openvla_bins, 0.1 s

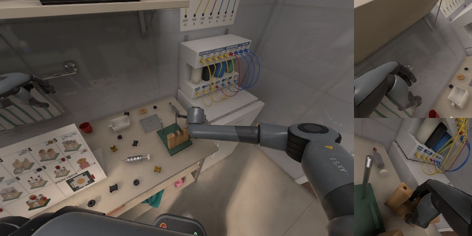R 114 49 747, 0 68 73, 46 -65 61, 32, tips 17 21 124, 26 71 125, 6 68 125, -15 69 121. L -458 -72 429, -5 32 95, 8 94 -32, 38, tips 17 -20 124, 26 -74 125, 6 -74 125, -13 -40 67. Base. Camera 651, 0 -68 -73

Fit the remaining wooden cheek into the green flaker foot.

128 130 130 128 128 128 62 128 129 128 127 127 128 128 126 128 128 126 128 128 128 128 128 128 128 100 128 128 128 128 128 128 128 128 128 128 128 128 128 128 128
